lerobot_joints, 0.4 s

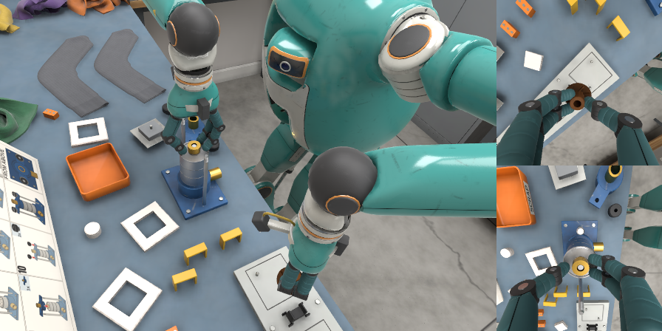R joints 111 22 -77 92 95 -87 -91, 389 100 142, 0 -1 -100, -100 -8 0, 27, tips 0 -23 146, 12 21 147, -12 22 146. L joints 63 111 -56 128 -80 71 -98, 335 398 122, -1 0 -100, -70 -71 0, 11, tips 0 14 144, 12 -14 146, -12 -14 146. Torso joints 450. Base. Camera 560 542 629, -38 -55 -75, -88 45 12
{"right_j1.pos": 110.7, "right_j2.pos": 21.8, "right_j3.pos": -76.7, "right_j4.pos": 92.1, "right_j5.pos": 94.9, "right_j6.pos": -87.4, "right_j7.pos": -91.5, "right_grip.pos": 21, "right_thumb_x.pos": 0.0, "right_thumb_y.pos": -22.6, "right_thumb_z.pos": 145.5, "right_index_x.pos": 11.5, "right_index_y.pos": 21.3, "right_index_z.pos": 146.9, "right_middle_x.pos": -11.5, "right_middle_y.pos": 21.7, "right_middle_z.pos": 146.3, "left_j1.pos": 62.5, "left_j2.pos": 110.7, "left_j3.pos": -56.1, "left_j4.pos": 127.9, "left_j5.pos": -80.2, "left_j6.pos": 71.1, "left_j7.pos": -97.7, "left_grip.pos": 9, "left_thumb_x.pos": 0.0, "left_thumb_y.pos": 14.1, "left_thumb_z.pos": 144.3, "left_index_x.pos": 11.5, "left_index_y.pos": -14.1, "left_index_z.pos": 145.5, "left_middle_x.pos": -11.5, "left_middle_y.pos": -13.8, "left_middle_z.pos": 145.5, "t1.pos": 449.6, "forward.pos": 0.0, "left.pos": 0.0, "turn_left.pos": 0.0}

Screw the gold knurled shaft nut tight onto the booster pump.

{"right_j1.pos": 110.9, "right_j2.pos": 21.8, "right_j3.pos": -76.0, "right_j4.pos": 92.2, "right_j5.pos": 94.9, "right_j6.pos": -87.9, "right_j7.pos": -142.8, "right_grip.pos": 18, "right_thumb_x.pos": 0.0, "right_thumb_y.pos": -18.6, "right_thumb_z.pos": 145.5, "right_index_x.pos": 11.5, "right_index_y.pos": 16.3, "right_index_z.pos": 146.9, "right_middle_x.pos": -11.5, "right_middle_y.pos": 18.7, "right_middle_z.pos": 146.3, "left_j1.pos": 62.8, "left_j2.pos": 111.2, "left_j3.pos": -55.9, "left_j4.pos": 128.1, "left_j5.pos": -79.9, "left_j6.pos": 71.1, "left_j7.pos": -97.8, "left_grip.pos": 0, "left_thumb_x.pos": 0.0, "left_thumb_y.pos": -3.8, "left_thumb_z.pos": 135.4, "left_index_x.pos": 11.5, "left_index_y.pos": 2.8, "left_index_z.pos": 137.6, "left_middle_x.pos": -11.5, "left_middle_y.pos": 2.2, "left_middle_z.pos": 138.6, "t1.pos": 448.1, "forward.pos": -0.1, "left.pos": 0.2, "turn_left.pos": 0.0}
